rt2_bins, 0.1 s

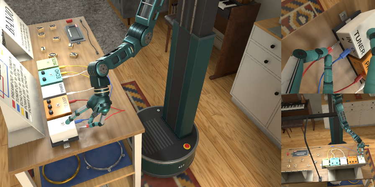R 546 231 871, 47 -4 -88, 36 -90 24, 60, tips 0 -9 149, 80 46 149, -11 6 151. Base. Camera 675 926 1668, -35 -65 -68, -89 46 1

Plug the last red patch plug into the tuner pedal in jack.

0 130 128 127 128 128 128 130 128 128 128 128 128 128 128 128 128 128 128 128
